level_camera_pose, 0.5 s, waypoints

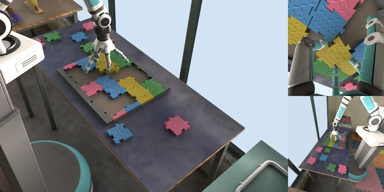R -165 876 1120, -1 100 0, -42 0 91, 82, tips 0 -49 146, 106 -35 135, 29 40 146, -29 39 146, -105 -34 135. Base. Camera 938, 2 70 71, 100 -3 0
R459719530499600500458500591082t500500500i500500500m500500500r500500500l500500500 B500500500

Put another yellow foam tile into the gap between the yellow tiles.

R475724523500600500436500577079t500502500i500500499m499499500r500499500
